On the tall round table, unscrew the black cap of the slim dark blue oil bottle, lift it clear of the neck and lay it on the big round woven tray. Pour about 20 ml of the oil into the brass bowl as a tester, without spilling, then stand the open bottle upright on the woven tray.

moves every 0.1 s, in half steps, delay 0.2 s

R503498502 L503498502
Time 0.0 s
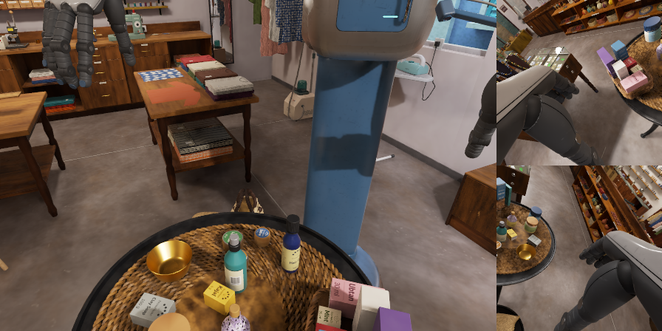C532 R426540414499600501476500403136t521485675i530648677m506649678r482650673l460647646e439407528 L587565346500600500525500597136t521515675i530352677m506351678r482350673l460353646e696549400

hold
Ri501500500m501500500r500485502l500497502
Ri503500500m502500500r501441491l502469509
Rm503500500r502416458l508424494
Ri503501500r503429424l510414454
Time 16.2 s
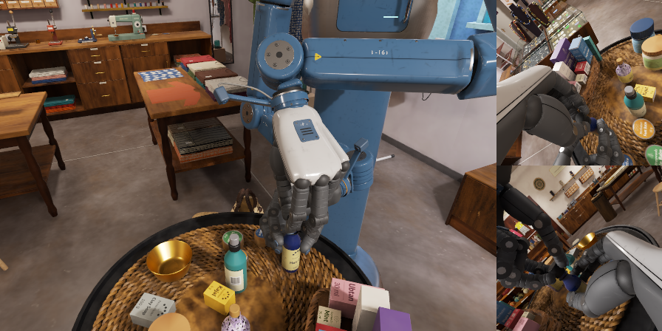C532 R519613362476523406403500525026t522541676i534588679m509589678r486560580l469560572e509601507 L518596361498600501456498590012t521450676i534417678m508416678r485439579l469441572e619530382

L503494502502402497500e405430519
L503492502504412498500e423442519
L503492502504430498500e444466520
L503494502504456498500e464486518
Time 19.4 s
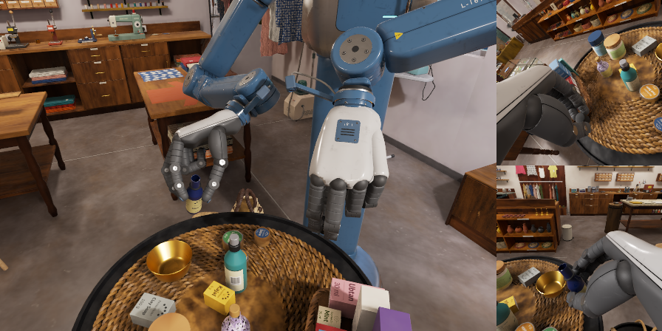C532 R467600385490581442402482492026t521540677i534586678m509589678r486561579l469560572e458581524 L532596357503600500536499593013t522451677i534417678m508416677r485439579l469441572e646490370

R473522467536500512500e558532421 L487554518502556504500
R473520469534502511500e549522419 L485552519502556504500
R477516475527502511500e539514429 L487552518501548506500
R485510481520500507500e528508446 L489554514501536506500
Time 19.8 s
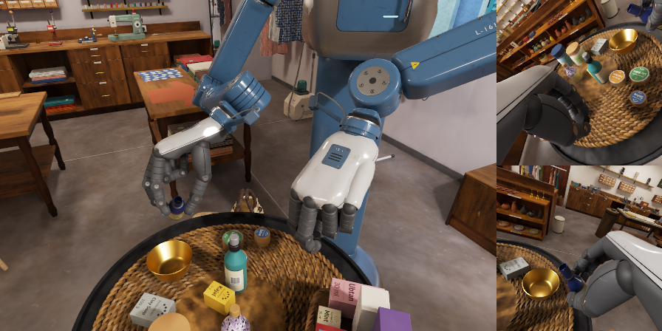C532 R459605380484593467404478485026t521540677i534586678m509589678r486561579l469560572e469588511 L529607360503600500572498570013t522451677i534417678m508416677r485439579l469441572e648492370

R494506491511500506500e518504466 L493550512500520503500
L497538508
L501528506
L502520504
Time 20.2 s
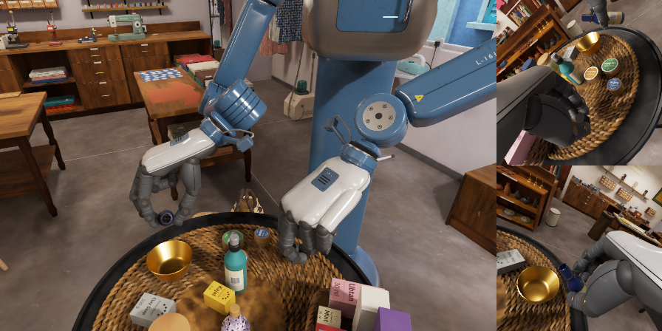C532 R454608376479596482405476482026t521540677i534586678m509589678r486561579l469560572e474589501 L526618363501600499588499547013t522451677i534417678m508416677r485439579l469441572e646496370

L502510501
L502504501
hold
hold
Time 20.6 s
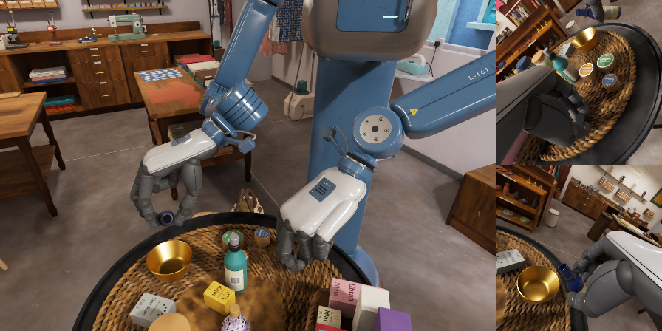C532 R454608377479596482405475482026t521540677i534586678m509589678r486561579l469560572e474590501 L526623364501600500588500547013t522451677i534417678m508416677r485439579l469441572e646500370

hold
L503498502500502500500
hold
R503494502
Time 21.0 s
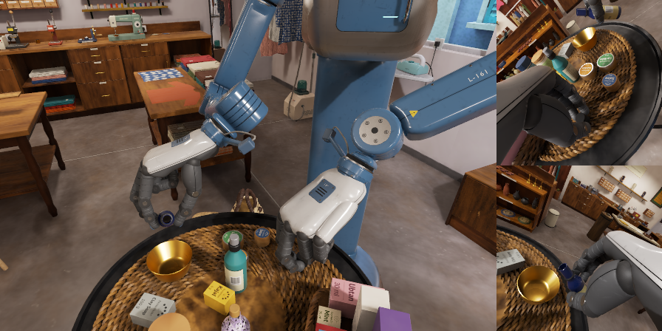C532 R454608376479596482405475482026t521540677i534586678m509589678r486561579l469560572e474590501 L526624364501600500588500547013t522451677i534417678m508416677r485439579l469441572e646501370

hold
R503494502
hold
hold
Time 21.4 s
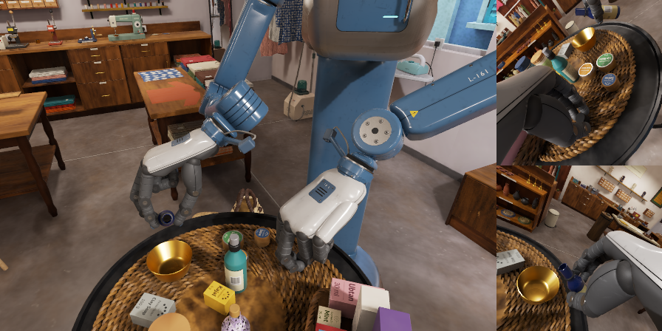C532 R454608376479596482405475482026t521540677i534586678m509589678r486561579l469560572e474590501 L526624364501600500589499546013t522451677i534417678m508416677r485439579l469441572e646500370

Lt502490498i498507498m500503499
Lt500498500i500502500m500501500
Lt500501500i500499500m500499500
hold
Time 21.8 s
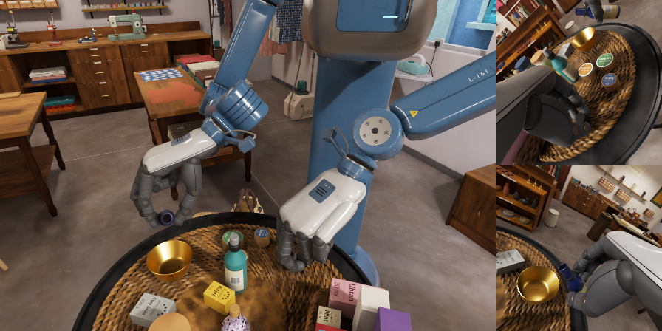C532 R454608377479596482405475482026t521540677i534586678m509589678r486561579l469560572e474590501 L526624364501600500589499546014t522451677i534417678m508416677r485439579l469441572e646500370

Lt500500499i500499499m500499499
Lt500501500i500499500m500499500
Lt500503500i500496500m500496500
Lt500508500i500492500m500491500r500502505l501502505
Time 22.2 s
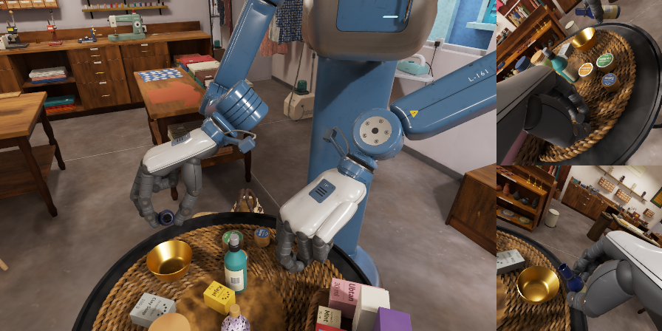C532 R454608377479596482405475482026t521540677i534586678m509589678r486561579l469560572e474590501 L526624364501600500589499546017t521453677i534415678m508415677r485439579l469441572e646500370

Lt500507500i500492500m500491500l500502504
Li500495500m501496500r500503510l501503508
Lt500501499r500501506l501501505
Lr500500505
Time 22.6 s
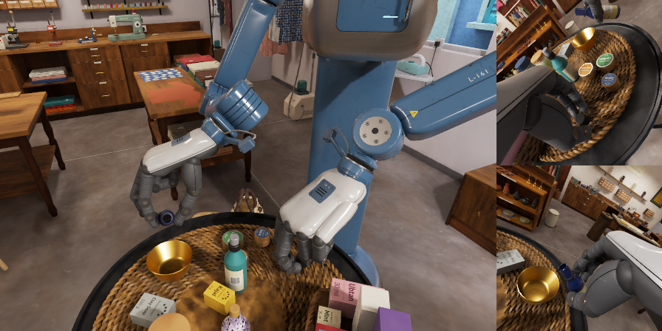C532 R454608377479596482405475482026t521540677i534586678m509589678r486561579l469560572e474590501 L526624364501600500589499546031t521460677i534408678m508407677r485441583l469442575e646500370

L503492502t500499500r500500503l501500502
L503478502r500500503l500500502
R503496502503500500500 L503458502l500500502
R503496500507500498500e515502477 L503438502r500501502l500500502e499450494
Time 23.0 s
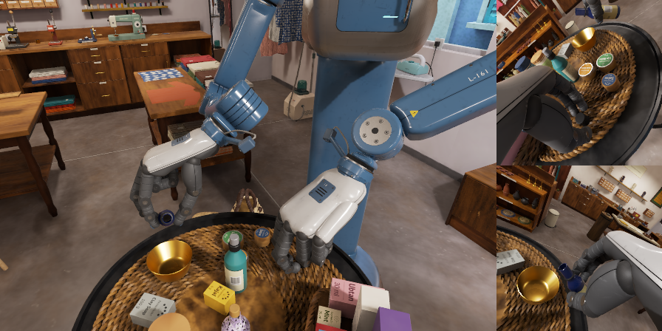C532 R454608377479596482405475482026t521540677i534586678m509589678r486561579l469560572e474590501 L526623364501600500589499546033t521461676i534407678m509406677r486442590l469444581e646500370

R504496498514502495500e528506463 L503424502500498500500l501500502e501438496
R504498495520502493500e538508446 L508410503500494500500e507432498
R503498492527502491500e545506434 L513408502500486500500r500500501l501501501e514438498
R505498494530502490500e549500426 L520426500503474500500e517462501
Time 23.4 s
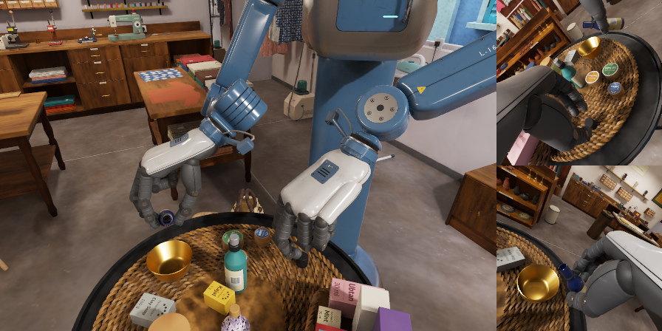C532 R454608377481597487404478481026t521540677i534586678m509589678r486561579l469560572e477590498 L526612364500600499588500547032t521460677i534407678m509407677r486443593l469444583e648491370

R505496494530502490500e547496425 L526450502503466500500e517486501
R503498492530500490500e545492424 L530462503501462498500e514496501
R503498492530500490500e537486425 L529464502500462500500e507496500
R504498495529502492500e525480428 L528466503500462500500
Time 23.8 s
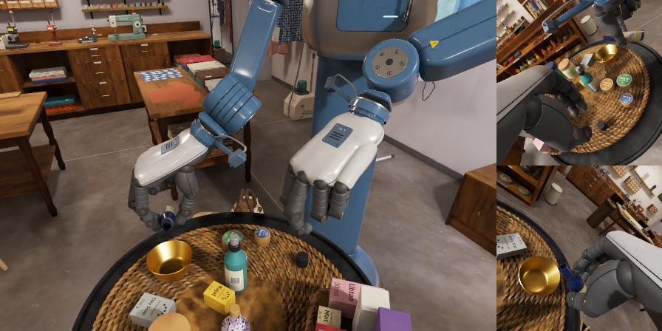C532 R455609376488599508403490479026t521540677i534586678m509589678r486561579l469560572e487591485 L529597364500600500579500561032t521460677i534407678m509407677r486443594l470445584e653483370

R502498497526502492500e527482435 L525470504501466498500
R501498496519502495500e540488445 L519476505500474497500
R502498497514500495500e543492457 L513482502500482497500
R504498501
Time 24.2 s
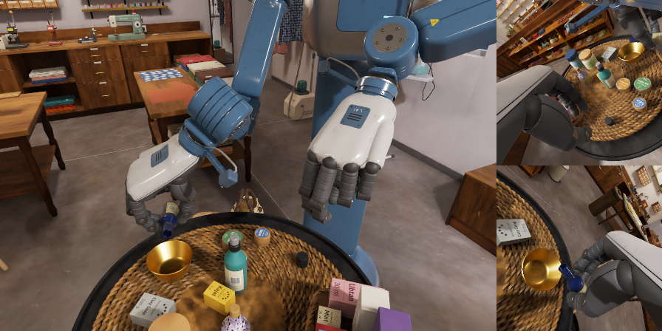C532 R455609376496596529402502480026t521540677i534586678m509589678r486561579l469560572e493588471 L534590364499600500560501580032t521460677i534407678m509407677r486443594l470445584e656482370

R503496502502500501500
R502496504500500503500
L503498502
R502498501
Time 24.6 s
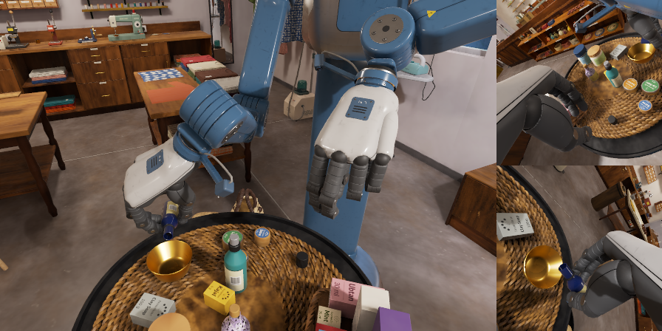C532 R456609375499594535402506480026t521540677i534586678m509589678r486561579l469560572e499588467 L536588364500600500553500585032t521460677i534407678m509407677r486443594l470445584e655481370

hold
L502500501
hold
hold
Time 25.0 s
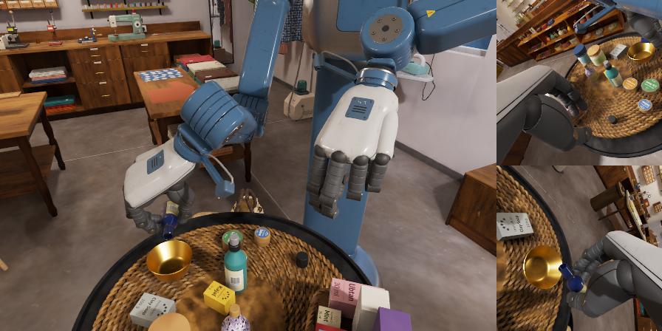C532 R456609375498594535402505480026t521540677i534586678m509589678r486561579l469560572e499588467 L536588364500600500553500585032t521460677i534407678m509407677r486443594l470445584e655481370

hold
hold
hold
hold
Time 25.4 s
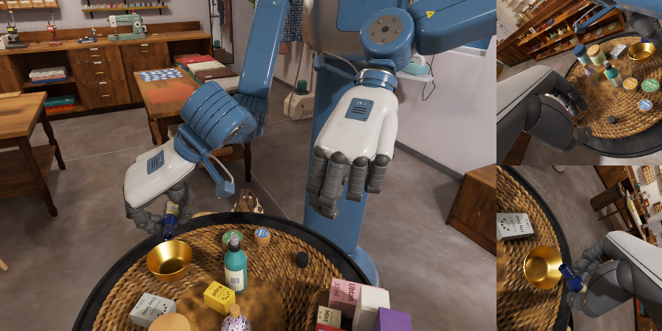C532 R456609375498594535402505480026t521540677i534586678m509589678r486561579l469560572e499588467 L536588364500600500553500585032t521460677i534407678m509407677r486443594l470445584e655481370

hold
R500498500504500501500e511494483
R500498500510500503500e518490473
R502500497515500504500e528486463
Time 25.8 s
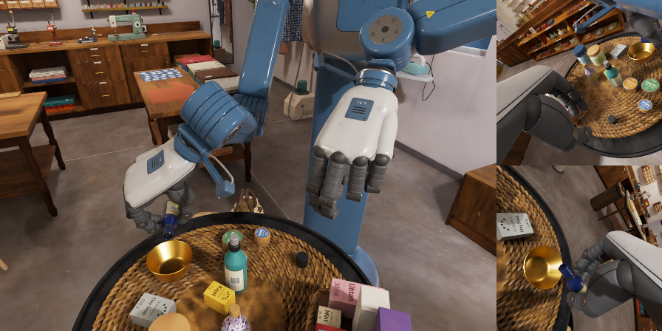C532 R456609375498594535402505480026t521540677i534586678m509589678r486561579l469560572e499588467 L536588364500600500553500585032t521460677i534407678m509407677r486443594l470445584e655481370

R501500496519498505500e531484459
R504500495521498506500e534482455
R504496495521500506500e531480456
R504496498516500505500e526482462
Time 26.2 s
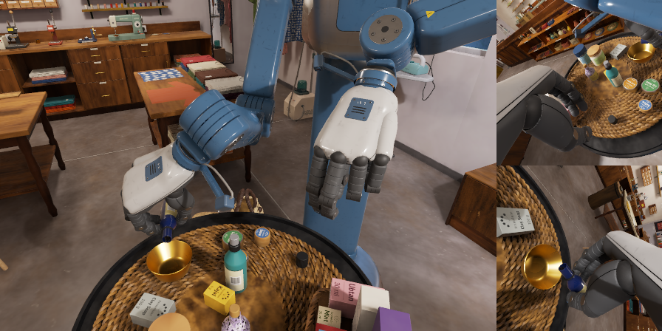C532 R455610375496590544402506480026t521540677i534586678m509589678r486561579l469560572e504586461 L536588364500600500553500585032t521460677i534407678m509407677r486443594l470445584e655481370

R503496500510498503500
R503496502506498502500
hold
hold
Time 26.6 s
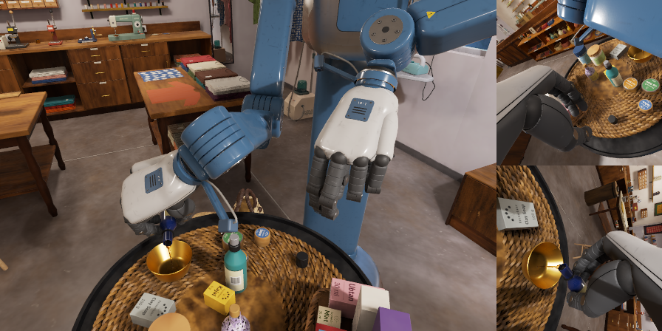C532 R455609374494583555402506481026t521540677i534586678m509589678r486561579l469560572e509583455 L536588364500600500553500585032t521460677i534407678m509407677r486443594l470445584e655481370

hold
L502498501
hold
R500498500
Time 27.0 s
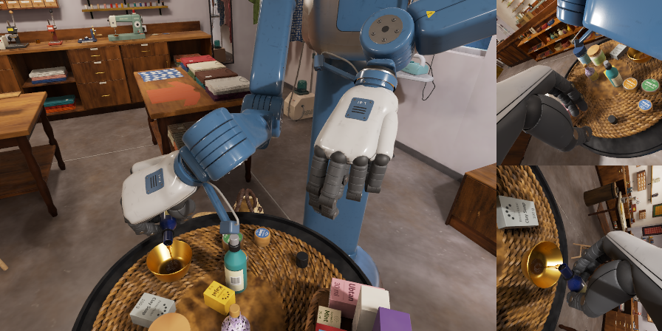C532 R455609375493583556402505481026t521540677i534586678m509589678r486561579l469560572e509583455 L536588364500600500553500585032t521460677i534407678m509407677r486443594l470445584e655481370

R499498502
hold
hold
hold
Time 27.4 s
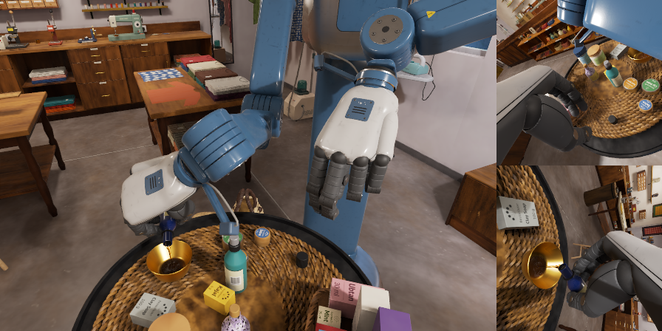C532 R455609374493583556402505481026t521540677i534586678m509589678r486561579l469560572e509583455 L536588363500600500553500585032t521460677i534407678m509407677r486443594l470445584e655481370

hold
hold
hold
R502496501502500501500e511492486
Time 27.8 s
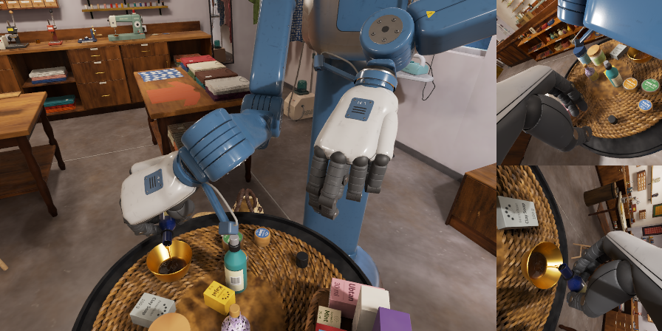C532 R455609375493583556402505481026t521540677i534586678m509589678r486561579l469560572e509583455 L536588364500600500553500585032t521460677i534407678m509407677r486443594l470445584e655481370

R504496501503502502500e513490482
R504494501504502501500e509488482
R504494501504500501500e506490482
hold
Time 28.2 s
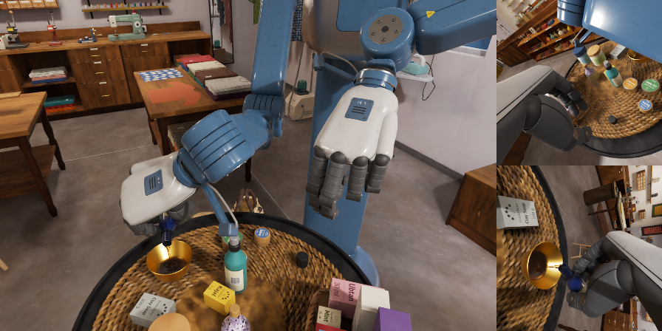C532 R455609375493582557402505481026t521540677i534586678m509589678r486561579l469560572e510583454 L536588364500600500553500585032t521460677i534407678m509407677r486443594l470445584e655481370

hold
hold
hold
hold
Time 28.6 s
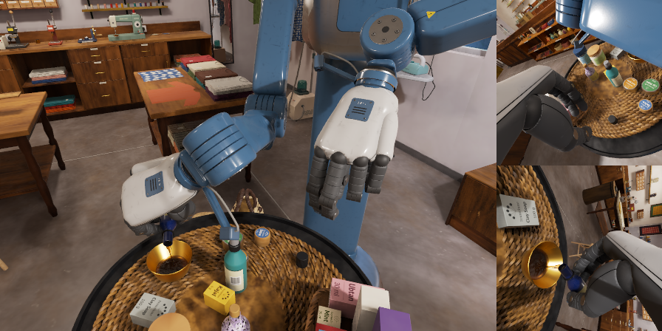C532 R455609374493581559402505482026t521540677i534586678m509589678r486561579l469560572e511582453 L536588364500600500553500585032t521460677i534407678m509407677r486443594l470445584e655481370

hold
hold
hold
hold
